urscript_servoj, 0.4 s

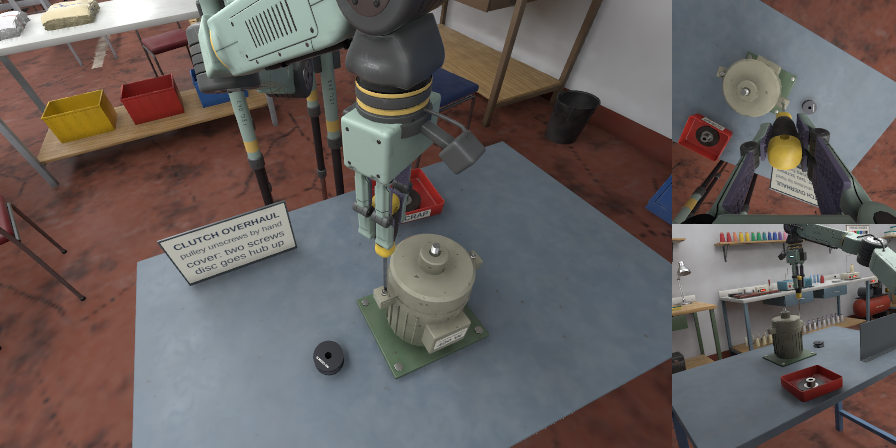R joints 31 116 -82 54 -72 111 -1, 827 0 333, 0 1 -100, 50 -87 0, 31. Torso joints 616. Base. Camera 1074 -124 628, -66 16 -74, 32 95 -8
servoj([0.5333, 2.0311, -1.4320, 0.9463, -1.2540, 1.9334, -0.0123])
rq_move(189)
set_torso([0.616])
set_base([0.000, 0.000, 0.0000])

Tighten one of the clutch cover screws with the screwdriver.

servoj([0.5185, 2.0009, -1.3774, 0.9356, -1.3186, 1.9649, -0.9363])
rq_move(209)
